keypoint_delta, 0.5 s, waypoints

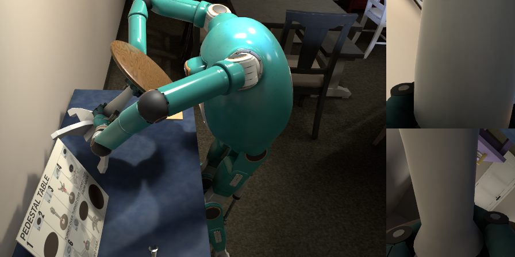R -151 695 1231, 10 1 -99, 76 64 8, 0, tips 0 -3 143, 12 -1 145, -12 0 145. L -274 820 1299, -10 0 99, 77 64 8, 0, tips 0 4 143, 12 0 144, -12 -2 143. Base. Camera 1059, 4 56 82, 100 -7 0

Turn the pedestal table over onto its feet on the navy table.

R448494492495509500504491500t500517489i500485492m500484491 L528537498505493501497511500t500483491i500513493m500509496 B500500500
